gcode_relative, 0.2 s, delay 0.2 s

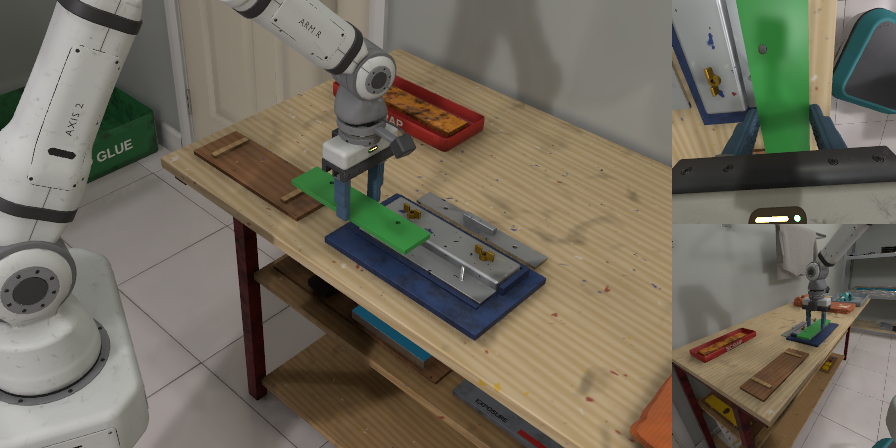R 539 90 848, 0 0 -100, -92 -39 0, 55. Base. Camera 139 -825 1586, 29 73 -62, 93 -37 1

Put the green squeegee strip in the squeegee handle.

G91 G1 X11.2 Y-34.5 Z-1.4 A0.0 B0.0 C0.0 S46.0
